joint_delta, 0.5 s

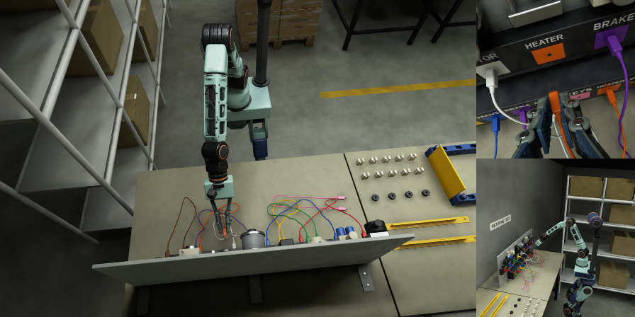R joints 18 25 8 106 26 11 -37, 668 -93 194, 64 1 -77, 1 -100 -1, 13. Torso joints 376. Base. Camera 993 -42 1164, -53 2 -85, 9 100 -3

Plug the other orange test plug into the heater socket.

R478519476460489519516487 B500500500
